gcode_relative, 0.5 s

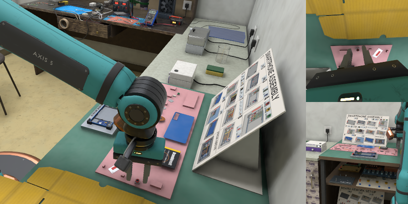R 632 53 44, 0 0 -100, -98 -19 0, 30. Camera 749 -311 523, -21 81 -55, 95 31 9

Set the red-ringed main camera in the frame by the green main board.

G91 G1 X-0.5 Y0.4 Z-18.7 A0.0 B0.0 C1.4 S18.3
